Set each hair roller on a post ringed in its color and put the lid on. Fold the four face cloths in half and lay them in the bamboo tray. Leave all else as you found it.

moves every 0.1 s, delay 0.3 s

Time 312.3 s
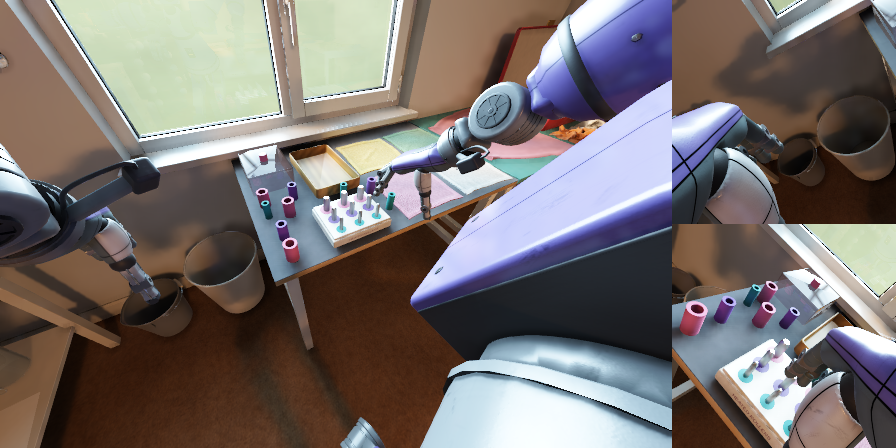C545 R535574343500600500427500569096t515488623i521606624m504606625r487607622e585472288 L431562294500600500573500431096t515512623i521394624m504394625r487393622e399522221 E453545

hold
B501499499
B502496497
B504491494
B506487491
B507483487
B509479485
B511475482
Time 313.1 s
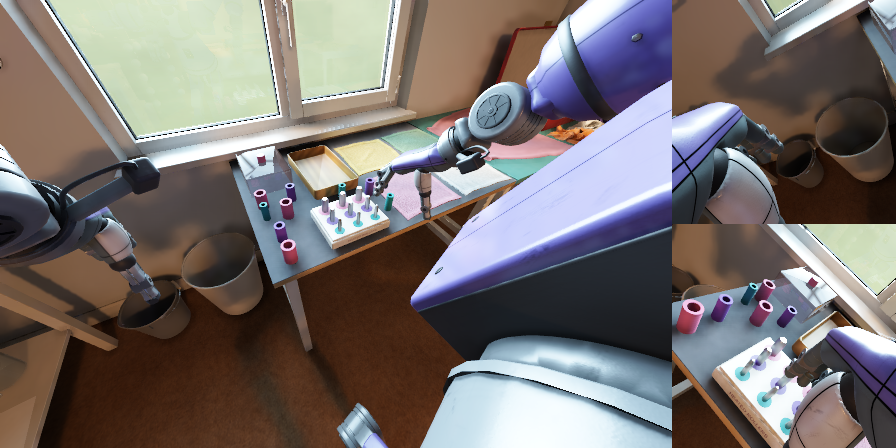C545 R535574343500600500427500569096t515488623i521606624m504606625r487607622e585472289 L431562295500600500573500431096t515512623i521394624m504394625r487393622e399522221 E453545

B512472480
B513470478
B514467477
B515465475
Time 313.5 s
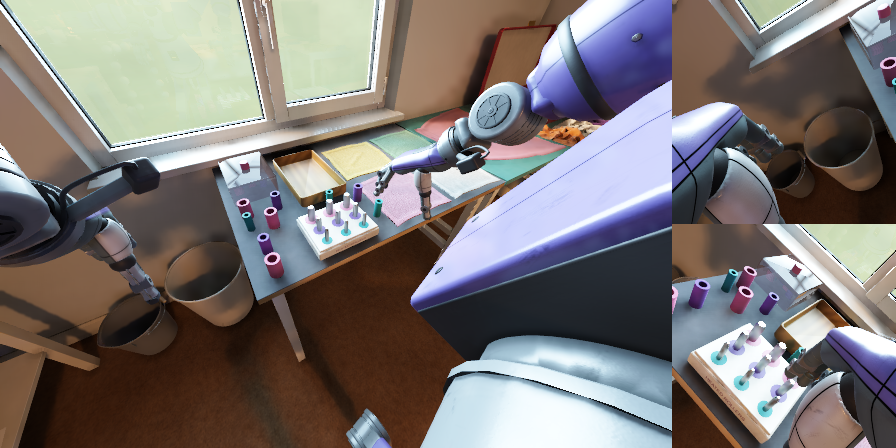C545 R535574343500600500427500569096t515488623i521606624m504606625r487607622e586472290 L431562295500600500573500431096t515512623i521394624m504394625r487393622e400522224 E453545

B515463474
B516463473
B516463473
B516462473
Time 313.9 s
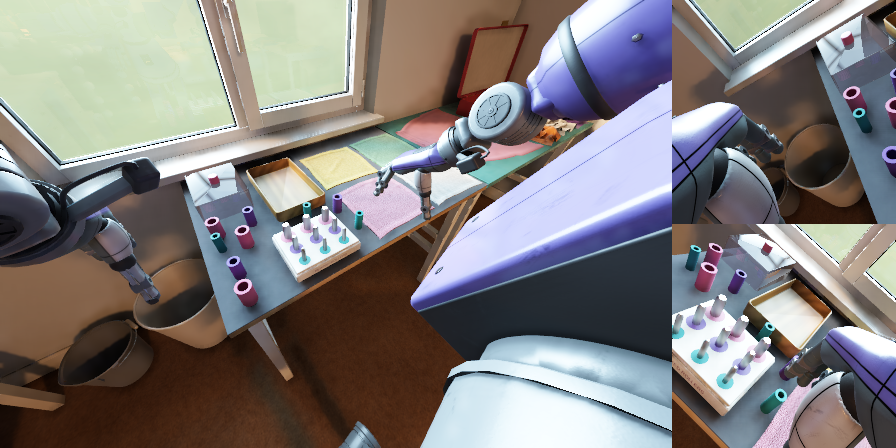C545 R535574343500600500427500569096t515488623i521606624m504606625r487607622e585472288 L431562294500600500573500431096t515512623i521394624m504394625r487393622e399522221 E453545

B515463474
B515464474
B514466475
B514468477
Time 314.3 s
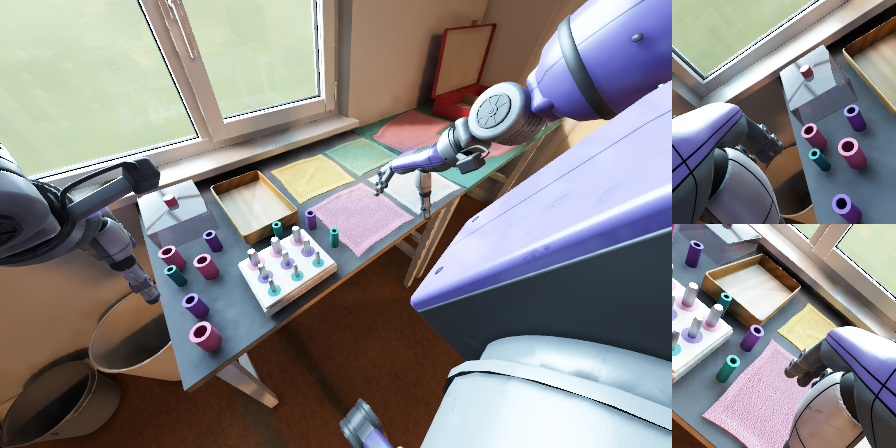C545 R535574343500600500427500569096t515488623i521606624m504606625r487607622e585472288 L431562294500600500573500431096t515512623i521394624m504394625r487393622e399522221 E453545

B513471479
B512473480
B510476483
B509480485
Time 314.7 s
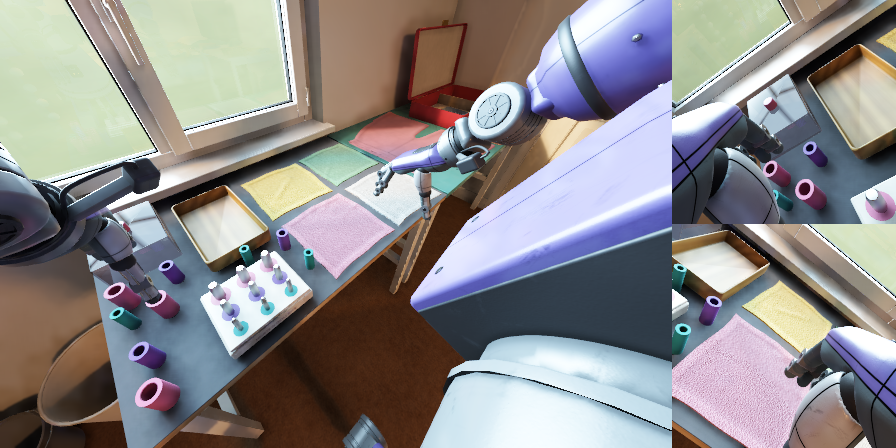C545 R535574343500600500427500569096t515488623i521606624m504606625r487607622e585472288 L431562294500600500573500431096t515512623i521394624m504394625r487393622e399522221 E453545

B507484488
B505488491
B504492495
B502496497
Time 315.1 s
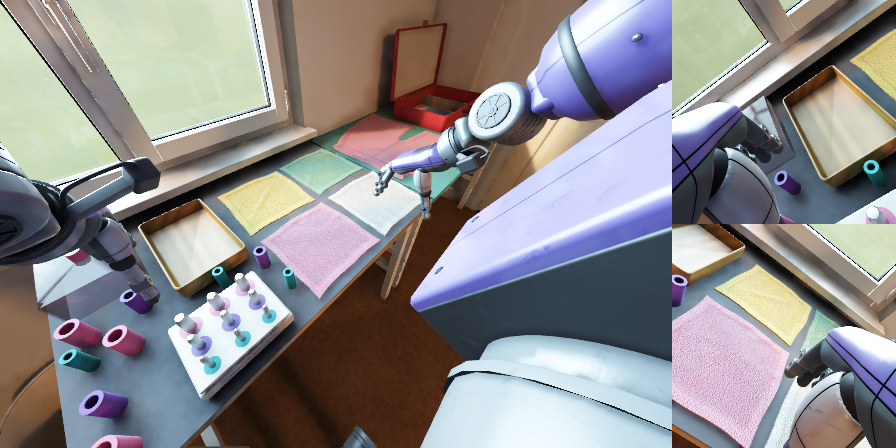C545 R535575343500600500427500569096t515488623i521606624m504606625r487607622e585472288 L431562294500600500573500431096t515512623i521394624m504394625r487393622e399522221 E453545

hold
hold
hold
hold
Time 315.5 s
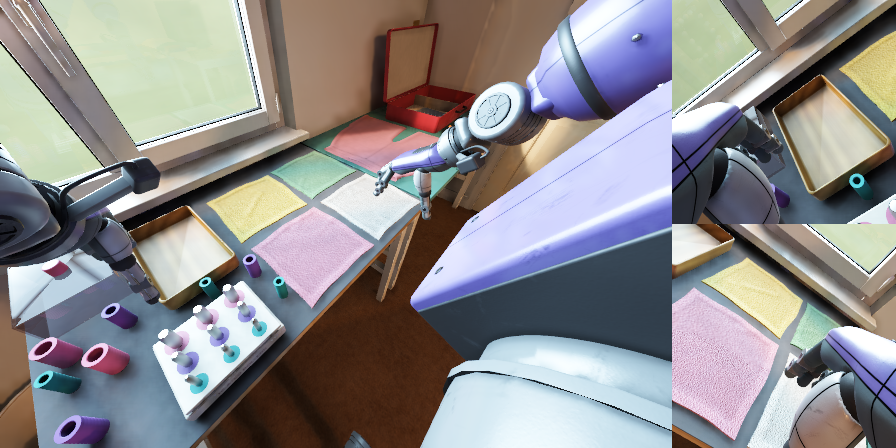C545 R535575343500600500427500569096t515488623i521606624m504606625r487607622e585472288 L431562294500600500573500431096t515512623i521394624m504394625r487393622e399522220 E453545

hold
E513503
E540508
E574515
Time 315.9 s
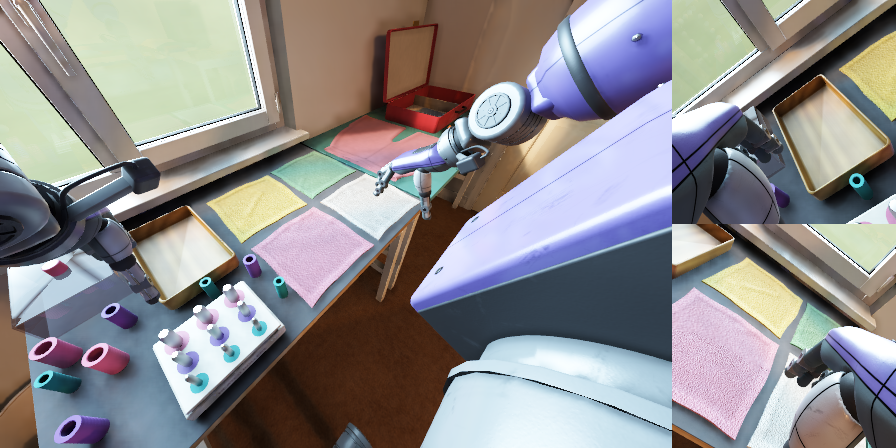C545 R535574343500600500427500569096t515488623i521606624m504606625r487607622e585472288 L431562294500600500573500431096t515512623i521394624m504394625r487393622e399522221 E453545

E604522
E623526
E624526
E610523
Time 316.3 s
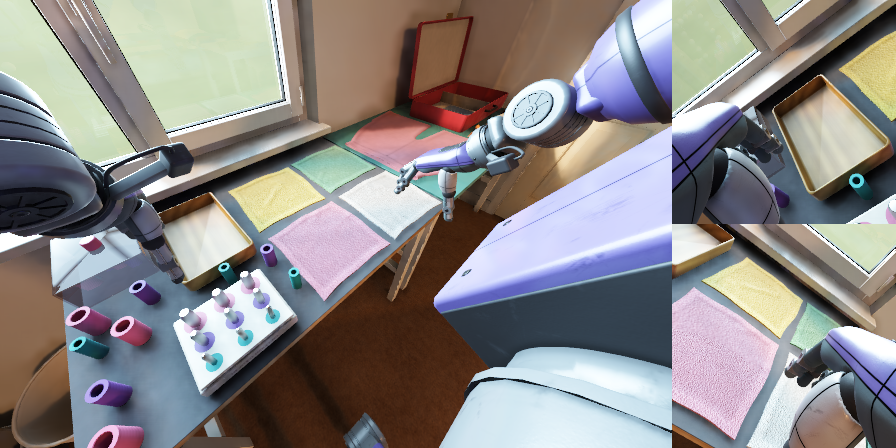C547 R550574337500600500437500578096t515488623i521606624m504606625r487607622e592472276 L441562304500600500563500422096t515512623i521394624m504394625r487393622e399521235 E461547

E581517
hold
hold
hold
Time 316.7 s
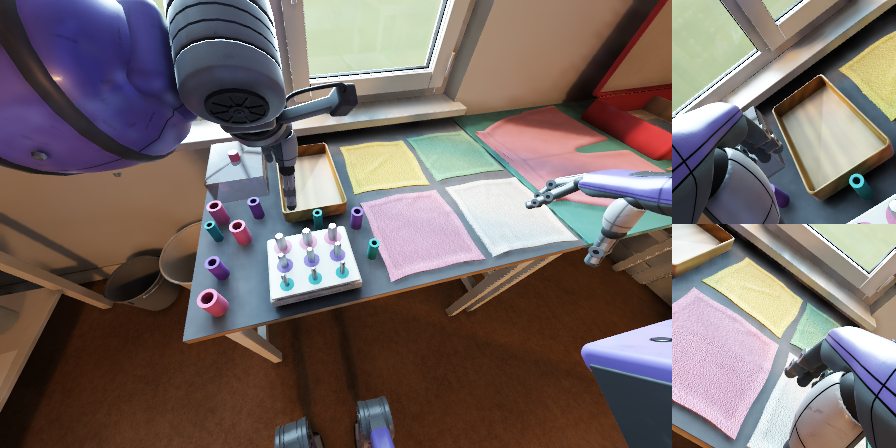C553 R596572299500600500485500599096t515488623i521606624m504606625r487607622e603470225 L485560324500600500515500401096t515512623i521394624m504394625r487393622e414519286 E491553

hold
hold
hold
hold
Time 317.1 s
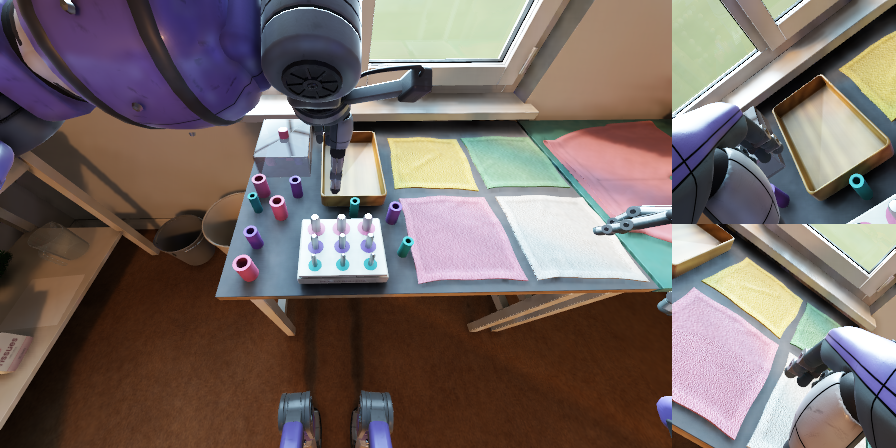C555 R605571284500600500500500600096t515488623i521606624m504606625r487607622e600469210 L499559326500600500500500400096t515512623i521394624m504394625r487393622e424519299 E500555

hold
Ri501500500r500495501
Rm501500500r500472499
Ri502500500m502500500r501440477
Rr502443452
Rr506470453
Rr502494470
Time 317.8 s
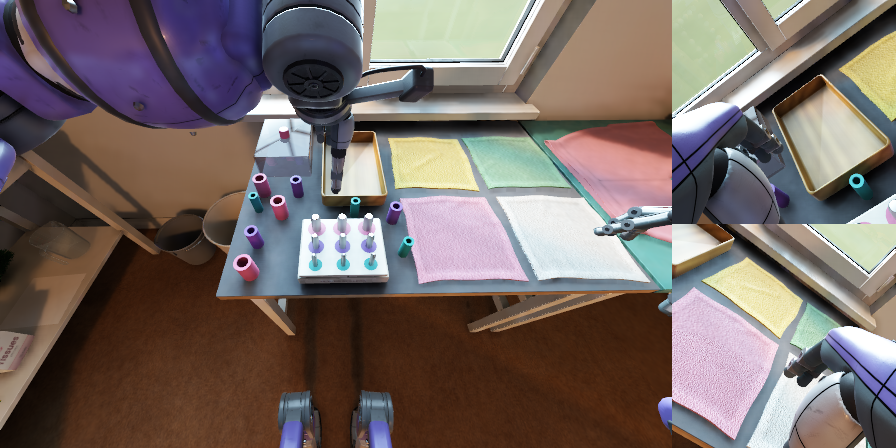C555 R605571284500600500501500600096t515488623i522605624m505606625r486585622e600469210 L500559326500600500500500400096t515512623i521394624m504394625r487393622e424519299 E500555

Rr500500490
Rr500500495
hold
Li501500500r500505501
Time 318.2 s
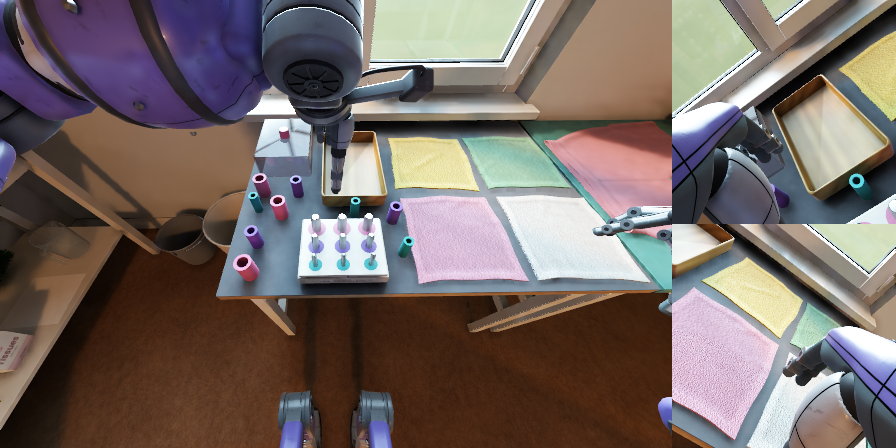C555 R605571284500600500501500600096t515488623i523606624m506606625r490540569e600469210 L500559326500600500500500400096t515512623i521394624m504394625r487393622e424519299 E500555

Lm501500500r500528499
Li502500500m502500500r501560477
Lr502557452
Lr506531449
Lr502505473
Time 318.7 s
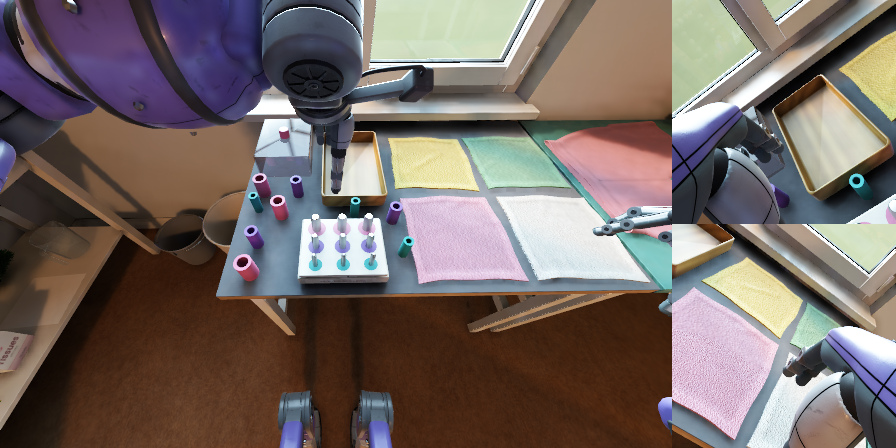C555 R605571284500600500501500600096t515488623i523606624m506606625r490540566e600469210 L500559326500600500500500400096t515512623i522394624m504394625r487404623e424519299 E500555

Lr500501492
Lr500500496
L499500500500501500500t500496501i500507501m500504500
L496501500500503500500t500490501i500513501m500510500
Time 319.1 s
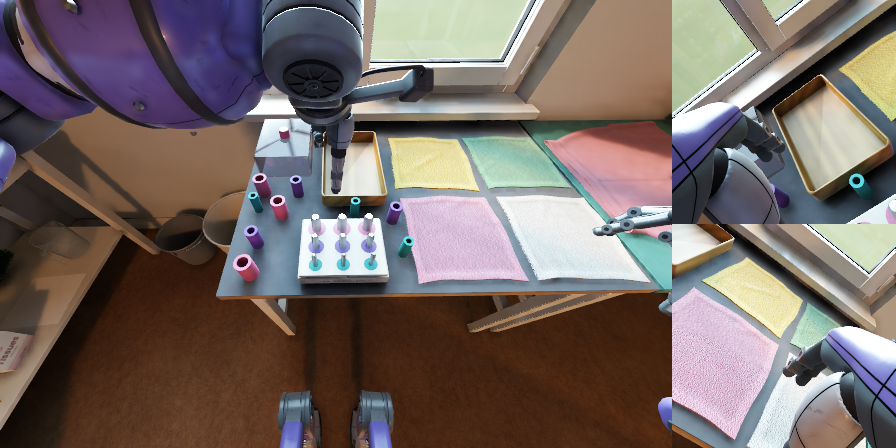C555 R605571284500600500501500600096t515488623i523606624m506606625r490540566e600469210 L500559326500600500500500400096t515512623i523394624m506394625r490460570e424519299 E500555

L492502501500505500500t500489501i501514500m500512500
L489502501500507500500t500487500i501511500m500512500
L486503500500509500500t500488500i500512500m500512500
L481504501500512500500t500488500i500506500m500512500
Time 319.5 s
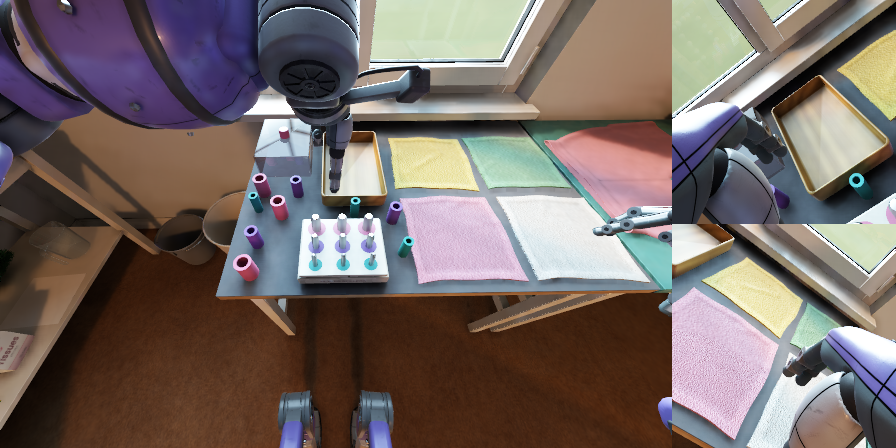C555 R605571284500600500501500600096t515488623i523606624m506606625r490540566e600469210 L499559326500600500497500400092t515507624i523403625m506399625r490460566e422519299 E500555

L478505502500515500500t500494500i500505500m500506500
L476506502500516500500t500496500i500503500m500505500
L476506502500517500500t500499500i500501500m500501500
L476506502499517500500t500489499i499505500m500506499r500500499
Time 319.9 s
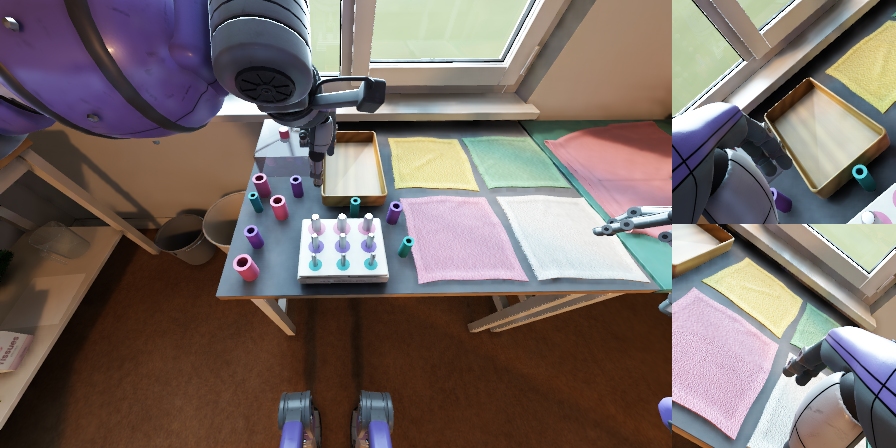C555 R605571284500600500501500600096t515488623i523606624m506606625r490540566e600469210 L494560326500600500486500401064t515493624i524416625m506413625r490460566e413521295 E500555

L475506502499516500500t500497500i500501500m500502500r499500500e471503475
L475506502500516499500t500491499i500506499m500506499r500500499
L476505501500517499500t500503500i500499500m500499500r500500501
L476505501500517500500
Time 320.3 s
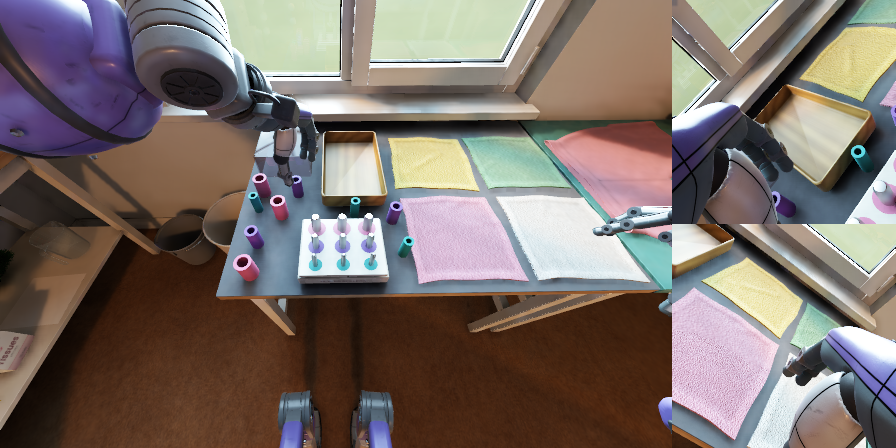C555 R605571284500600500501500600096t515488623i523606624m506606625r490540566e600469210 L482563328499600500459500409051t515486624i524420625m506420625r490460566e399525285 E500555

L476505502500516500500
L475506502500516500500
L475506502500517500500
L476506502500517500500
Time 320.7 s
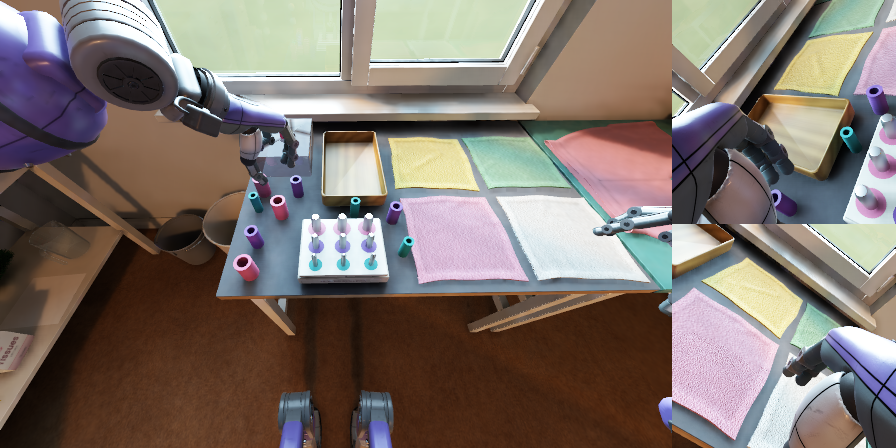C555 R605571284500600500501500600096t515488623i523606624m506606625r490540566e600469210 L471566328500600500437500422047t515484624i523422625m506421625r490460566e390526275 E500555

L475506502500517500500
L476505502500516500500
L475506502500517501500
L475506502500517501500
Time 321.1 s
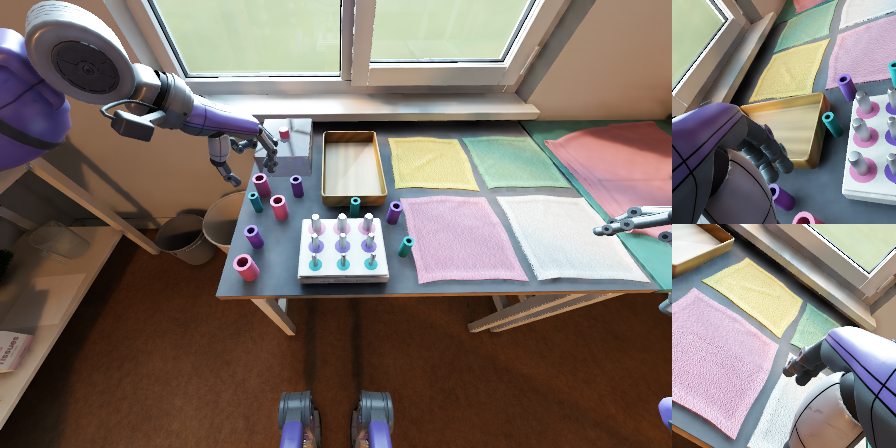C555 R605571284500600500501500600096t515488623i523606624m506606625r490540566e600469210 L462568329500600500422500438049t515485624i523421625m506421625r490460566e384528267 E500555

L476506502500516500500e499500498
L476505502500516500500e500499500
L479505502500515500500
L483505502500512500500
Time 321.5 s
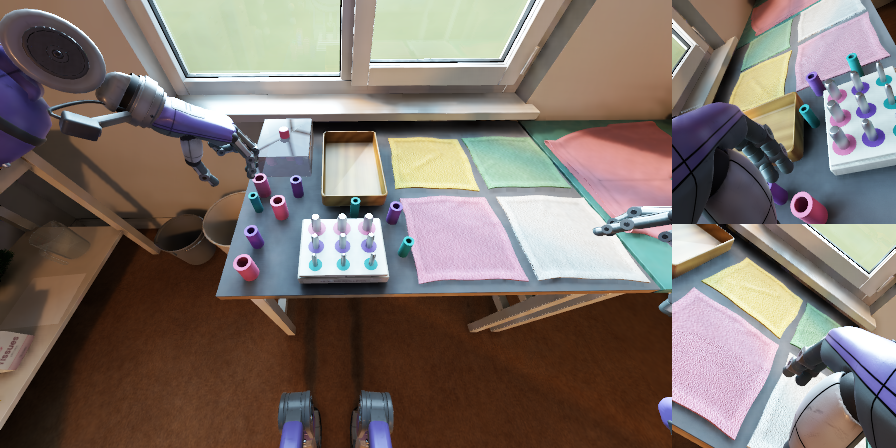C555 R605571284500600500501500600096t515488623i523606624m506606625r490540566e600469210 L450571330500600500407500462049t515485624i523421625m506421625r490460566e383529264 E500555

L487503501500509501500
L490502501500507501500
L493501501500505500500
L497501500
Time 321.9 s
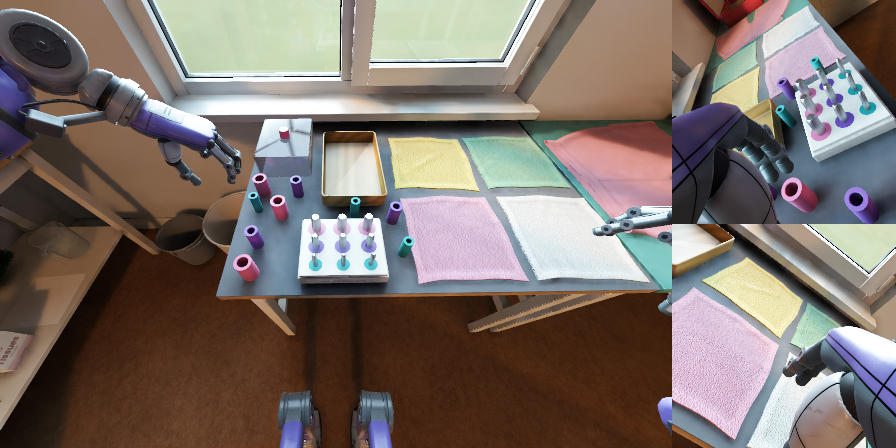C555 R605571284500600500501500600096t515488623i523606624m506606625r490540566e600469210 L441573331501600500402501481049t515485624i523421625m506421625r490460566e383530265 E500555

hold
hold
hold
hold
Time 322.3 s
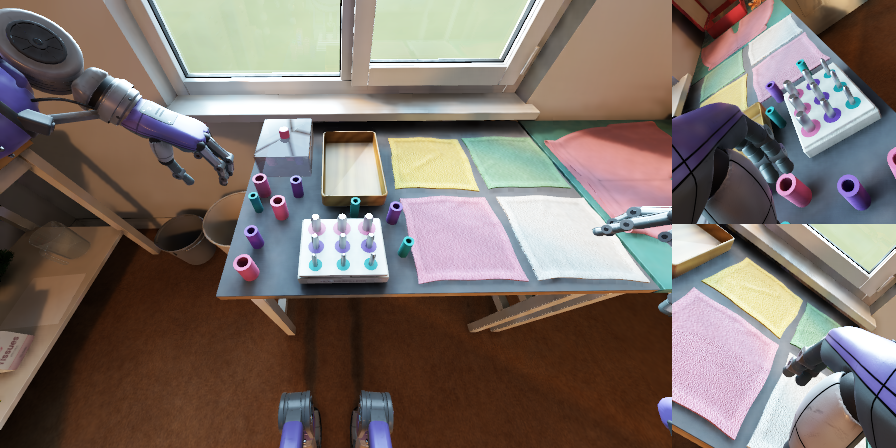C555 R605571284500600500501500600096t515488623i523606624m506606625r490540566e600469210 L437574331501600500400501491049t515485624i523421625m506421625r490460566e383530265 E500555

R499501502501500501500
R497502505503500503500
R496503508504500505500
R495504511505499506500
R492504514506499507500
R490505517508499509500e518524497
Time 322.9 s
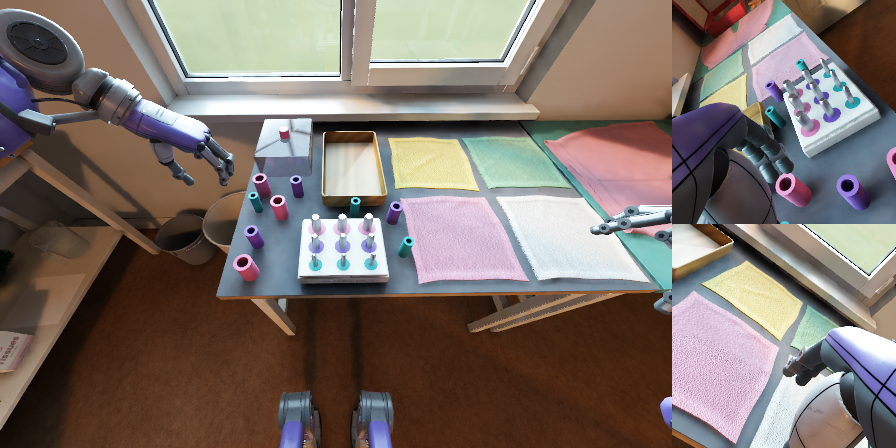C555 R605572285498600502501498600096t515488623i523606624m506606625r490540566e602471209 L437574331500600500400500491049t515485624i523421625m506421625r490460566e383530265 E500555

R487505521509499510500e520529498
R483505526510498511500e523537499
R480504529511497512500e523541503
R478502531511496511500
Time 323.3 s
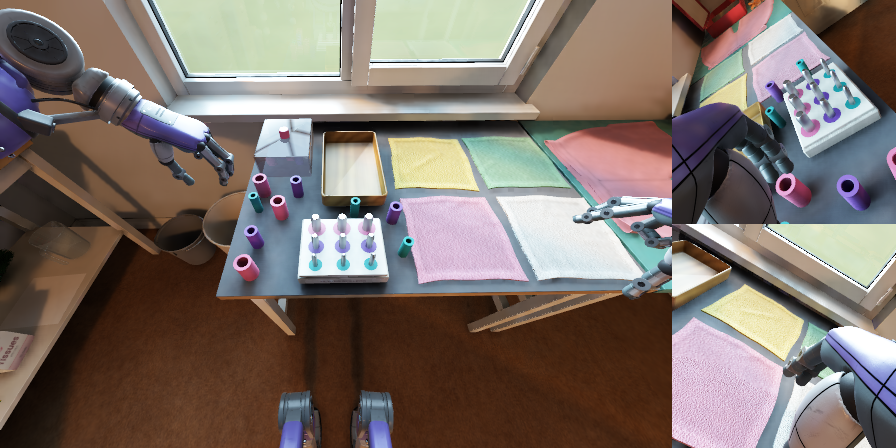C555 R601573291487599510500490599096t515488623i523606624m506606625r490540566e608480207 L437574331500600500400500491049t515485624i523421625m506421625r490460566e383530265 E500555

R475500535512496510500
R475498537511497507500
R477497538510497503500
R479499536508497499500e510536524
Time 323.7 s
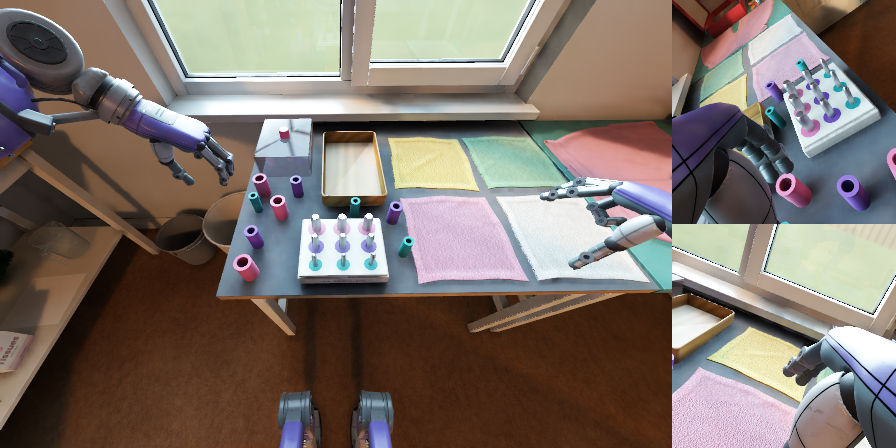C555 R592575304470592525499474597096t515488623i523606624m506606625r490540566e618497208 L437574331500600500400500491049t515485624i523421625m506421625r490460566e383530265 E500555

R480502533505498495500e508536523
R479506529502496490500e505534528
R480508521498494487500e502525528
R480509513495492485500
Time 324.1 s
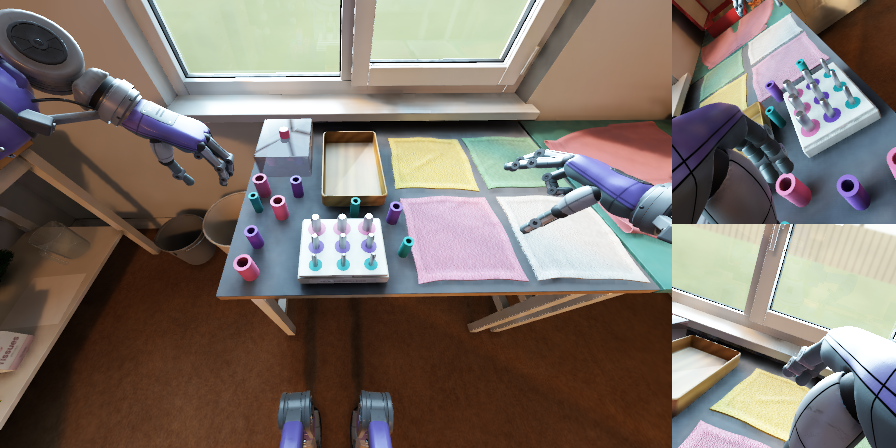C555 R582574320463586536496460592096t515488623i523606624m506606625r490540566e624512217 L437574331500600500400500491049t515485624i523421625m506421625r490460566e383530265 E500555

R478509506493488485500
R477510499492485486500
R475508494492482486500
R473506490492479487500
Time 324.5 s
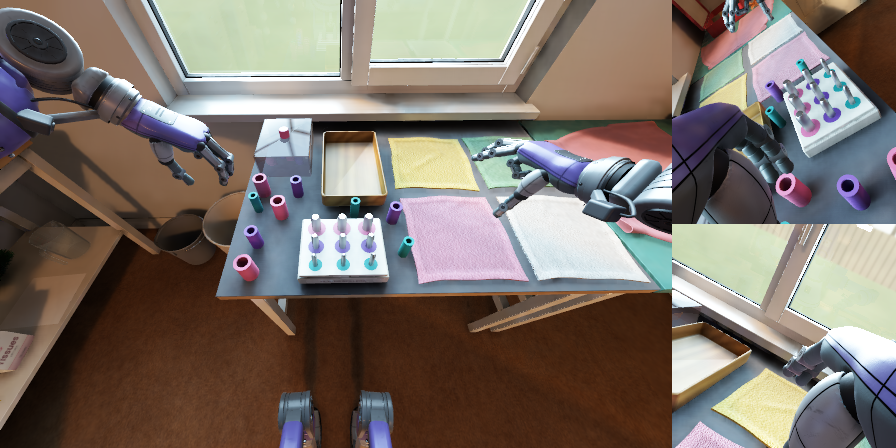C555 R575577329474591533484463591096t515488623i523606624m506606625r490540566e625524229 L437573331500600500400500491049t515485624i523421625m506421625r490460566e383530265 E500555

R473502487493477490500e495507522
R475501485493477492500
R478499485494478493500
R481498485496480495500
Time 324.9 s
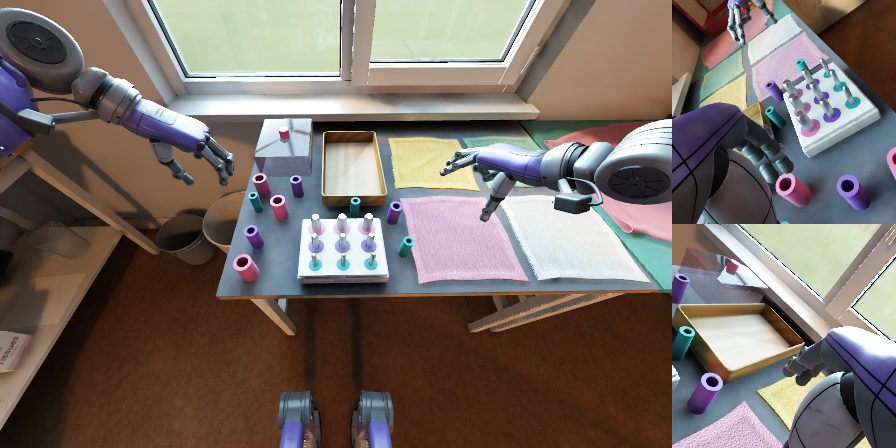C555 R563581327490598514452483586096t515488623i523606624m506606625r490540566e624531240 L437573331500600500400500491049t515485624i523421625m506421625r490460566e383530265 E500555

R483497486496481496500
R487496489497485497500
R491496492498489499500
R494498494499492500500
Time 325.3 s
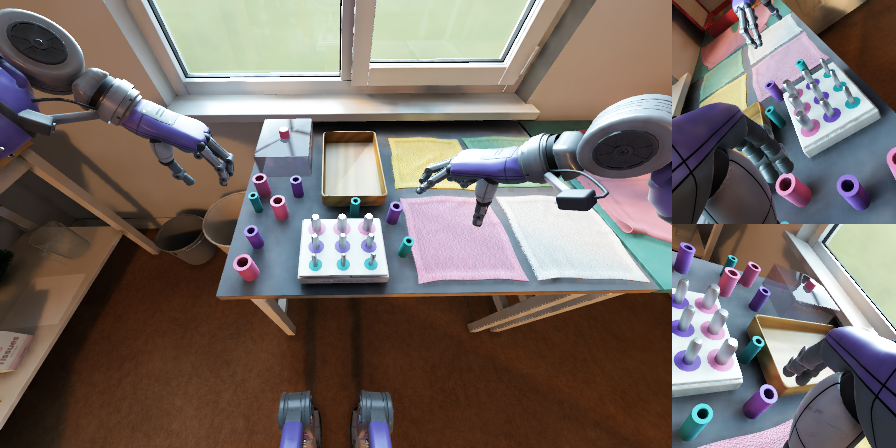C555 R553581320497600504425496566096t515488623i523606624m506606625r490540566e622533247 L437574331500600500400500491049t515485624i523421625m506421625r490460566e383530265 E500555

hold
R499500499
hold
hold
